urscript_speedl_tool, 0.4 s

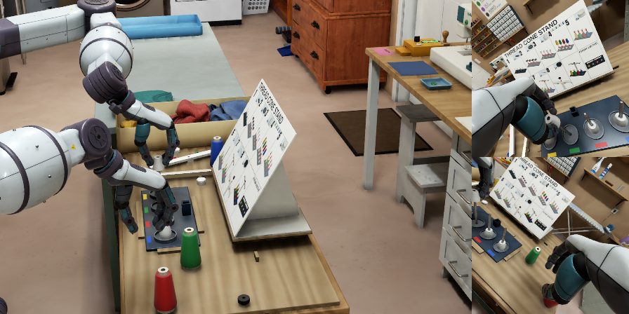R -212 786 1402, 0 100 0, 93 0 36, 35, tips 21 30 153, 34 85 155, 9 86 155. L -221 798 1773, 1 100 0, -93 1 -36, 19, tips 21 -36 153, 34 -75 155, 9 -76 154. Base. Camera 971, -1 41 91, 100 2 0

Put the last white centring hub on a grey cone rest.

speedl(in_tool([0.000, 0.000, 0.000, 0.00, 0.00, 0.00]), a=5) # right
rq_move(181) # right
set_thumb([0.000, 0.000, 0.000]) # right
set_index([0.000, 0.000, 0.000]) # right
set_middle([0.000, 0.000, 0.000]) # right
speedl(in_tool([0.000, 0.000, 0.017, 0.00, 0.00, 0.00]), a=5) # left
rq_move(246) # left
set_thumb([0.000, 0.000, 0.000]) # left
set_index([0.000, 0.000, 0.000]) # left
set_middle([0.000, 0.000, 0.000]) # left
set_base([0.000, 0.000, 0.000])
